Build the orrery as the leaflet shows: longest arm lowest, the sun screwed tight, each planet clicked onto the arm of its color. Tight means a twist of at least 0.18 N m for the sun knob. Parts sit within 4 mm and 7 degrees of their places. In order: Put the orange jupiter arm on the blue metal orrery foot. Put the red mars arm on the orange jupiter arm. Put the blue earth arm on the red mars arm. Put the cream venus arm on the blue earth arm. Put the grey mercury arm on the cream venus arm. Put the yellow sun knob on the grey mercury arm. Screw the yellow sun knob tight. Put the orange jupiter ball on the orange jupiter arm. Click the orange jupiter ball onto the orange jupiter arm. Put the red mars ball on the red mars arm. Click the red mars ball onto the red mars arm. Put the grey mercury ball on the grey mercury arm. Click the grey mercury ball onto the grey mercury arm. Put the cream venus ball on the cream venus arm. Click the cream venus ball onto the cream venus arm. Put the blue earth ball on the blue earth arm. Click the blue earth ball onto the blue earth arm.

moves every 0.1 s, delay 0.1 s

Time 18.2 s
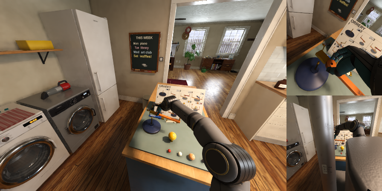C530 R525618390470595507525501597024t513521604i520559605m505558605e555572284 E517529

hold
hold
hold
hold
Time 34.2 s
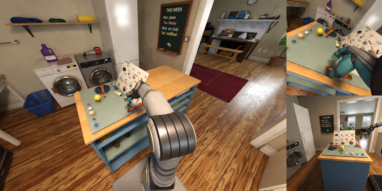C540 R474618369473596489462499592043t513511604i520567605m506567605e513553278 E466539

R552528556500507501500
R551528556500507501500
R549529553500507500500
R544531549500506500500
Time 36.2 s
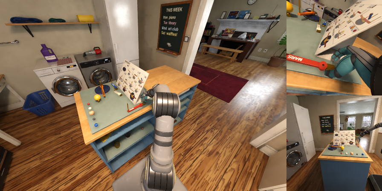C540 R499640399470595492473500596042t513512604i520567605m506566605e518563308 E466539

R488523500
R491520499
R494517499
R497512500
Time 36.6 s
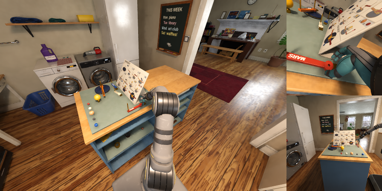C540 R494648399470595492474500596042t513512604i520567605m506566605e519565311 E466539

hold
hold
Rt500503500i500497500m500497500
Rt500508500i500492500m500492500
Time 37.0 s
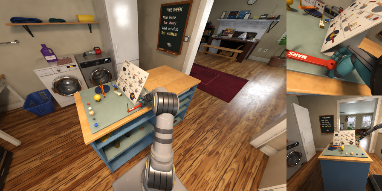C540 R494651399470595492474500596042t513512604i520567605m506566605e519565312 E466539

Rt500512500i500488500m500488500
Rt500505500i500498500m500498500
Rt501514497i499495499m499494498
Rt502525492i499490497m499489495
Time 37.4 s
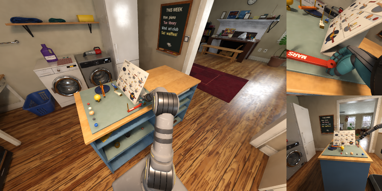C540 R494651399470595492474500596028t513518605i520559606m506560606e519565312 E466539

Rt503529489i498486496m499486494
Rt503526490
Rt502522493m500486496
hold
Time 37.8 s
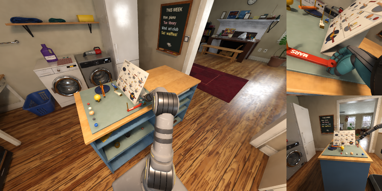C540 R494651399470595492474500596025t513522604i520559605m505560605e519565312 E466539

hold
Rt502523492
hold
R500498500
R500491499
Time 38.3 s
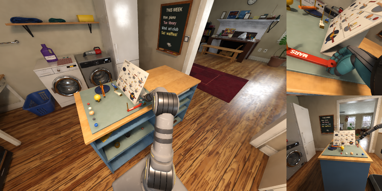C540 R494651399470595492474500596025t513521604i520558605m505559605e519565312 E466539

R500481497
R501469491
R503460484t501523492i499488497m499488495
R504451476t501524492m499487495
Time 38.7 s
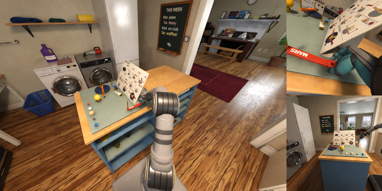C540 R494645398470595492474500596025t513521604i520558605m505559605e518562308 E466539

R506448470t502527490i499486496m500485494
R505452471t502530488i498485496m500484494
R504462475499500500500t503531487i498484495m500483493
R503475484i497485495m499484493
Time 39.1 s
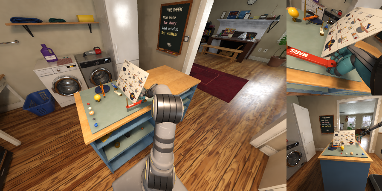C540 R495633391470595493474499597025t513521604i521558605m505559605e517558298 E466539

R501487491t503530488
Rt503529489i498486496m500484494
hold
hold
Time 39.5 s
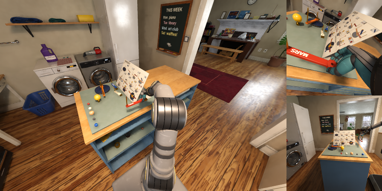C540 R496627387470595492474500597024t512521604i520558605m505559605e516556293 E466539

Rt502527489i498487496m499485494
Rt502526490m499486494 B503505500
Ri497488496 B508515501
B514528502
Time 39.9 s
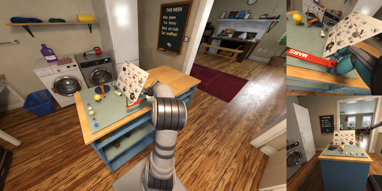C540 R496626387470595492474500597025t512521604i521558605m506559605e516556293 E466539

Rt503526490 B520539503
Rt503528489i498487496 B524548504
B528555505
B531560505
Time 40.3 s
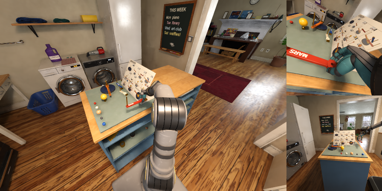C540 R496627387470595492474500597025t512521604i520558605m506559605e516556293 E466539

Rt504529489i498486496m499485494 B532563505
B532563504
B531560504
B529555504
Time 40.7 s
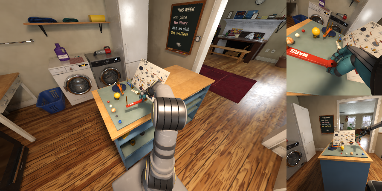C540 R496627387470595492474500597025t513521604i520558605m505559605e516556293 E466539

B525548504
B520539503
B514529502
B508517501
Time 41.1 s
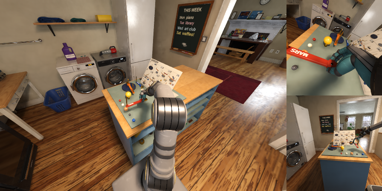C540 R496626387471595492474500597025t513521604i520558605m505559605e517555293 E466539

B503507499
B500503495
B500506488
B500511480
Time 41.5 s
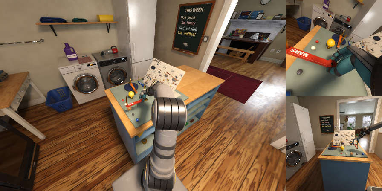C540 R496627387470595492474500597025t513521604i520558605m505559605e516556292 E466539

B500515473
B500519466
B501523459
B502527452
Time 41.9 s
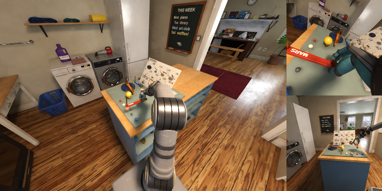C540 R496627387470595492474500597025t513521604i520558605m505559605e516556293 E466539

B502530445
B502533439
Rt502528489 B502536434
B502539429
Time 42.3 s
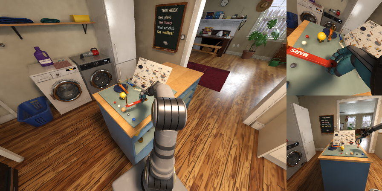C540 R496627387470595492474500597025t513521604i520558605m505559605e516556293 E466539

B502542425
B503544420
B504546417
B504547414
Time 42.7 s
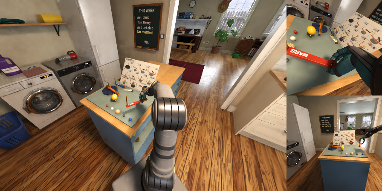C540 R496626387470595492474500597025t512521604i520558605m505559605e516556293 E466539

B504549411
B504550409
B504551408
B504551408
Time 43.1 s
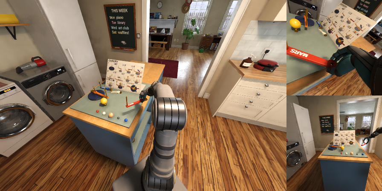C540 R496626387470595492474500597025t512521604i520558605m505559605e516556293 E466539

B504551407
B505551408
B504550409
B504549411
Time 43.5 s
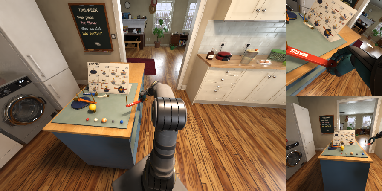C540 R496626387470595492474500597025t512521604i520558605m505559605e516556293 E466539

B504547413
B504546417
B503544420
B503542424
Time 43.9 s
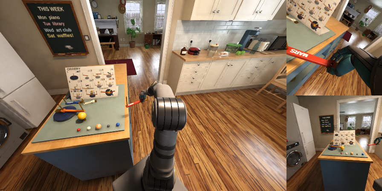C540 R496626387470595492474500597025t512521604i520558605m505559605e516556293 E466539

B503539429
B502536434
B502533439
B501530445
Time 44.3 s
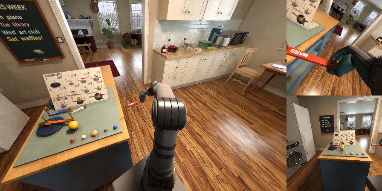C540 R496626387470595492474500597025t512521604i520558605m505559605e516556293 E466539

B501527452
B501523459
B501520465
B500515472
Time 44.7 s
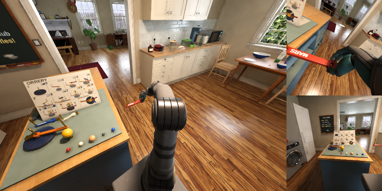C540 R496626387470595492474500597025t512521604i520558605m505559605e516555293 E466539

B500511479
B500507487
B500504494
B500509499
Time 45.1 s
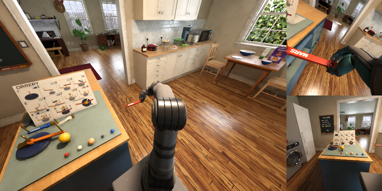C540 R496626387470595492474500597025t512521604i520558605m505559605e516555293 E466539

B499521500
B498537500
B497549500
B497559500
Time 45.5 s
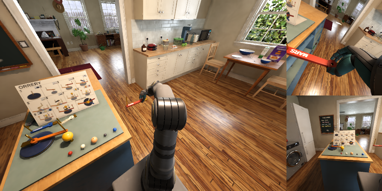C540 R496627386470595492474500597025t512521604i520558605m505559605e515556292 E466539

B497564499
B497565499
B497560499
B497551500
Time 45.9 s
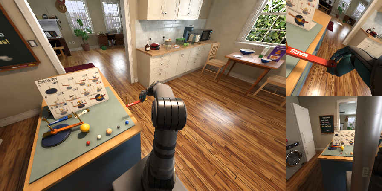C540 R496626387470595492474500597025t512521604i520558605m505559605e516556293 E466539

B498539500
B499524500
hold
hold
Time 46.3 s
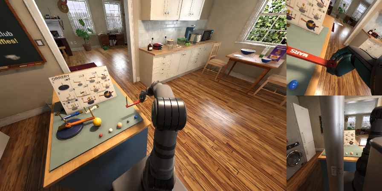C540 R496626387471595492474500597025t512521604i520558605m505559605e517555294 E466539

hold
hold
hold
hold
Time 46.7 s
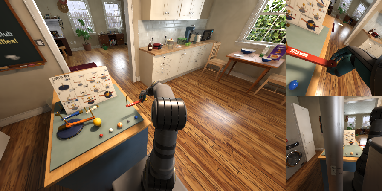C540 R496627387470595492474500597025t512521604i520558605m505559605e516556293 E466539

hold
E505500
E526501
E559504
E593506
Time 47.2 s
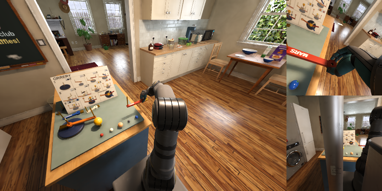C540 R499626387470595492476500597025t512521604i520558605m505559605e518555292 E467539

E615508
E618508
E599507
E565504
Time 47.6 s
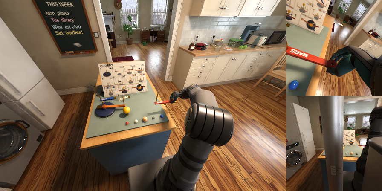C541 R562626374470595505516500599025t512521604i520558605m505559605e542555280 E490541

Ri497485495m501485494
hold
hold
Rm499486495
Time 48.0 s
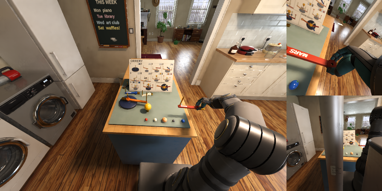C542 R593626357471595511537500593025t512521604i519558605m506559605e553555269 E503541

hold
hold
R492496503500499500500
R483492506
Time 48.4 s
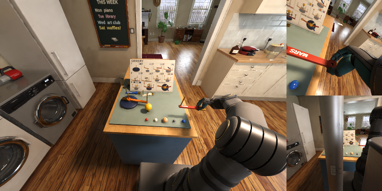C542 R593626356471595511537500593025t512521604i519558605m506559605e553555269 E503541

R467486510500497500500
R454480514500496500500
R443476518500495500500
R437473520500495500500
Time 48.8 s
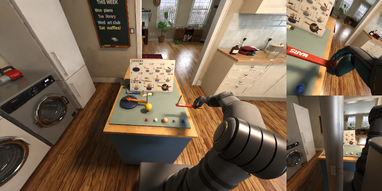C542 R586623359471595511535500594025t512521604i519558605m505559605e550554268 E503541

R433472521500494500500
R432471521500494500500
R431471521500494500500
R432472521500494501500
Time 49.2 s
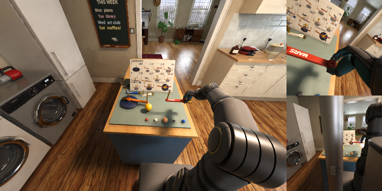C542 R567615364471595509530500595025t512521604i519558605m505559605e545553265 E503541

R431473521500494501500
R430476521500494501500
R429480522500494500500
R428485522501494500500
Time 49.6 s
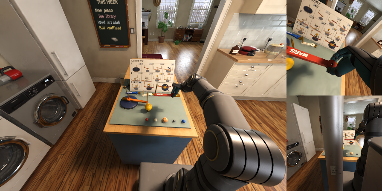C542 R547607371470595507524500597025t512521604i519558605m505559605e542552265 E503541

R428490522501494500500
R427495522501494501500
R427501522500494501500t503529488i499485495m500485494
R427505523500494501500
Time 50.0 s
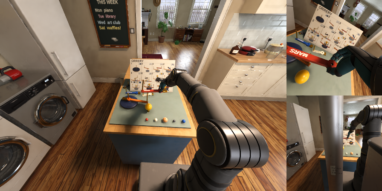C542 R525603377470595506518500598025t512521604i519558605m505559605e542553270 E503541

R427508523500494500500
R427510523501494500500
R428510522501494500500
R428511522501494500500
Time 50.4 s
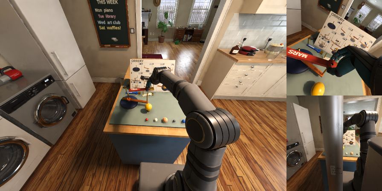C542 R504605384469595503512501599025t511521604i520557605m506559605e539557281 E503541

R431511521501494501500
R434510520501495501500t504529489
R446509516501496501500
R459506512500497500500
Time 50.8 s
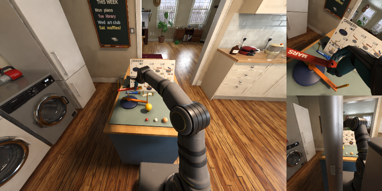C542 R480609391469595501506500600025t511521604i520557605m506559605e530566294 E503541

R475504507
hold
hold
R500499501501500501500
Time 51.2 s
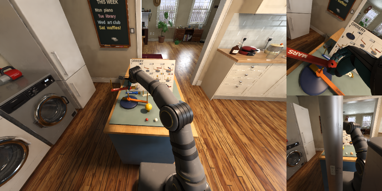C542 R472610393470595501503500600025t511521604i520557605m506559605e526570298 E503541

Rt505529489
hold
hold
hold
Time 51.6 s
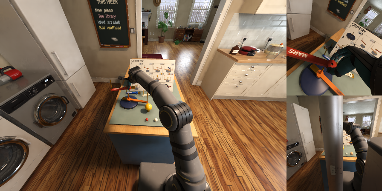C542 R472610393469595501504500600025t512520604i520557605m506559605e526570298 E503541

hold
R497505501500500497500
R493511503499500495500
R490518504499500493500
R490522505499500493500
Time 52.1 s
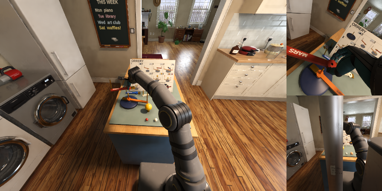C542 R471611394471596501503500600025t513520604i520557605m506559605e525570298 E503541

R493521504
R496520502
R499519501
R500519500
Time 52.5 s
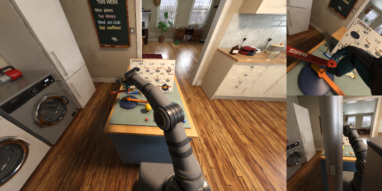C542 R468618395476597500503500600025t513520604i520557605m506559605e522574301 E503541

R501522500
R501526500
R501533500
R501541501
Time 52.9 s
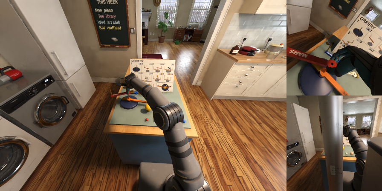C542 R468624395476597501503500600025t513520604i520557605m506558605e521575301 E503541

R501538500
R501532500
R500521500
hold
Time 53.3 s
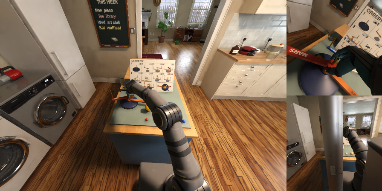C542 R468635395477597500504500600025t513520604i520557605m506558605e521576302 E503541

hold
hold
hold
R501500500500503500500
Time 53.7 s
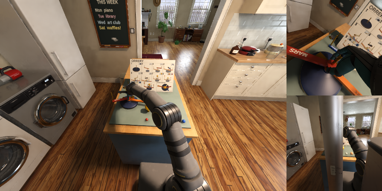C542 R468638395477597501504500600025t513520604i520557605m506558605e521577302 E503541

R501500500500507500500
R500500500500511500500
R500500500500512500500
hold
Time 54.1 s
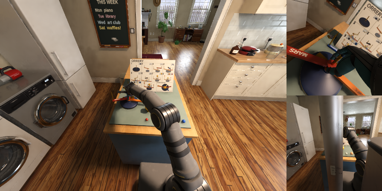C542 R468638395477597502512500599025t513520604i520557605m506558605e518577301 E503541

hold
hold
R501500501500501500500t505530489
hold
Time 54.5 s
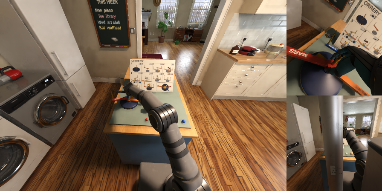C542 R468638395477597503516500599025t513520604i520557605m506558605e517577301 E503541

hold
Rt503523492i498490497m499489496
R500500500t501508498i499496499m500496499
Rt499500500i500501500m500501500
Rt500499500i500501500
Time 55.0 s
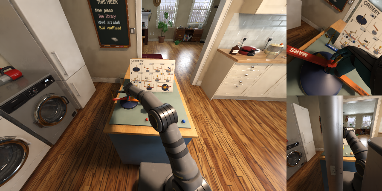C542 R468638395477597504516500599026t513519604i520557605m506558605e517577301 E503541

Rt500499500i500502500m500502500
R501499500t500498500i500502500m500502500
R502493500t500494500i500506500m500506500
R504486500t500495500m500506500e506496500
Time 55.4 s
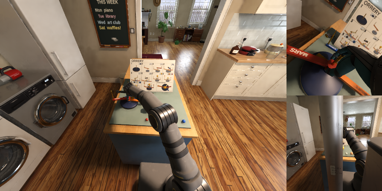C542 R468638395477597504516500599031t513517604i520560605m506561605e517577301 E503541

R506474499t500497500i500503500m500503500
R507464499t501500500m499500500
R506457499t500501500
R505456500
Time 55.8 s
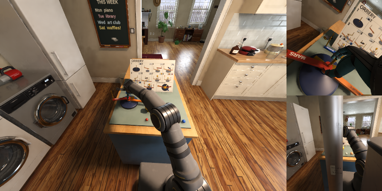C542 R469631395477597504516500599039t513513604i520564605m506566605e519575300 E503541

R503460500
R502466500
R501476499
hold
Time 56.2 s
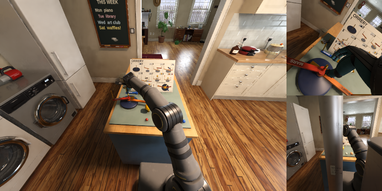C542 R470620395477597504516500599038t513514604i520564605m505565605e520573299 E503541

hold
hold
hold
hold
B503503500
